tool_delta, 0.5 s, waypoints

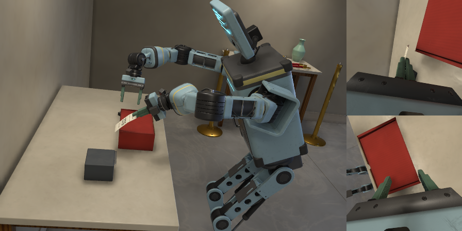R -115 673 1588, -3 90 -43, -100 0 5, 72. L -69 640 1365, -83 56 6, 56 83 3, 0. Base. Camera 1627, 6 41 91, 99 -15 0

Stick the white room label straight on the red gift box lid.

R500500499500500500500 L643516489498499496501 B500500500
